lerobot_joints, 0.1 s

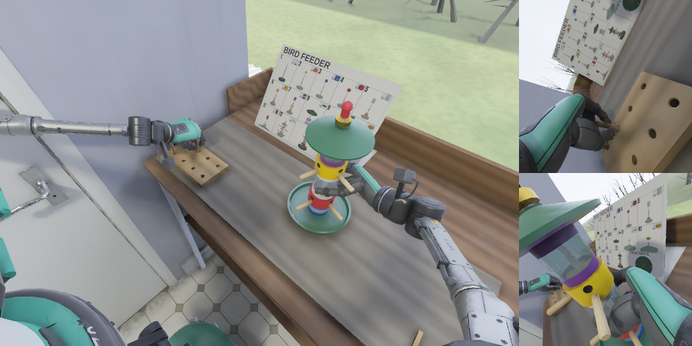R joints 93 21 -128 51 24 53 144, 582 0 1074, -45 80 -40, 87 49 0, 43, tips 15 18 124, 23 74 125, 7 78 125, -10 43 56, -22 41 51. L joints 61 87 -81 114 27 -38 41, 493 417 1000, 27 35 -90, -95 25 -19, 0, tips 19 -40 124, 19 -62 126, 6 -43 74, -10 -40 66, -21 -39 60. Torso joints 367. Base. Camera 200 -159 1538, 48 47 -74, 69 -73 -1
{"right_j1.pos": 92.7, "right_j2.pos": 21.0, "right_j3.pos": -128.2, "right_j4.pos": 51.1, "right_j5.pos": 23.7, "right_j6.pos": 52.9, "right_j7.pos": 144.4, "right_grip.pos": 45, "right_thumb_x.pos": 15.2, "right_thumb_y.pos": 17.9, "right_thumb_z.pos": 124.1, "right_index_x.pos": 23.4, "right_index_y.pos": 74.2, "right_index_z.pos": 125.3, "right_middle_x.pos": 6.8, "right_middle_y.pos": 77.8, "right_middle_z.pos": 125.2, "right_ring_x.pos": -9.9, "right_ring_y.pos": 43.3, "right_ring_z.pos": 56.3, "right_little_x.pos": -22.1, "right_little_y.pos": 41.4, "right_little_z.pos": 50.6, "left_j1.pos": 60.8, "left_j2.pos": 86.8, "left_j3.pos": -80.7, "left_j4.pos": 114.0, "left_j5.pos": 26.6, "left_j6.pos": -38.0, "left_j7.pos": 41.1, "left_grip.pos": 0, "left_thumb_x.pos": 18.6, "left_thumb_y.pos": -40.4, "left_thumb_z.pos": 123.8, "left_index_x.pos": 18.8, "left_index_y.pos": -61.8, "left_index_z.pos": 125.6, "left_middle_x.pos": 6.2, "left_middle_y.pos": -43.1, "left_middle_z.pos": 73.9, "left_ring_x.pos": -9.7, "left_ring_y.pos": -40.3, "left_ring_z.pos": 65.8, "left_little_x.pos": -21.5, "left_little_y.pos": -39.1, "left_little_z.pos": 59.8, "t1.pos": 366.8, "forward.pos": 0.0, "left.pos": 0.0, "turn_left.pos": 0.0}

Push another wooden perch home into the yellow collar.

{"right_j1.pos": 92.6, "right_j2.pos": 21.2, "right_j3.pos": -128.2, "right_j4.pos": 51.2, "right_j5.pos": 23.6, "right_j6.pos": 52.9, "right_j7.pos": 144.4, "right_grip.pos": 30, "right_thumb_x.pos": 17.5, "right_thumb_y.pos": 65.3, "right_thumb_z.pos": 104.3, "right_index_x.pos": 21.2, "right_index_y.pos": 52.8, "right_index_z.pos": 119.8, "right_middle_x.pos": 5.7, "right_middle_y.pos": 55.2, "right_middle_z.pos": 117.7, "right_ring_x.pos": -9.9, "right_ring_y.pos": 42.3, "right_ring_z.pos": 56.5, "right_little_x.pos": -21.7, "right_little_y.pos": 41.4, "right_little_z.pos": 50.6, "left_j1.pos": 61.8, "left_j2.pos": 87.6, "left_j3.pos": -79.7, "left_j4.pos": 115.1, "left_j5.pos": 29.2, "left_j6.pos": -39.1, "left_j7.pos": 39.0, "left_grip.pos": 0, "left_thumb_x.pos": 20.6, "left_thumb_y.pos": -44.4, "left_thumb_z.pos": 122.8, "left_index_x.pos": 18.9, "left_index_y.pos": -57.7, "left_index_z.pos": 124.5, "left_middle_x.pos": 6.2, "left_middle_y.pos": -43.0, "left_middle_z.pos": 74.2, "left_ring_x.pos": -9.6, "left_ring_y.pos": -40.4, "left_ring_z.pos": 65.8, "left_little_x.pos": -21.3, "left_little_y.pos": -39.1, "left_little_z.pos": 59.9, "t1.pos": 366.7, "forward.pos": 0.1, "left.pos": 0.1, "turn_left.pos": 0.0}
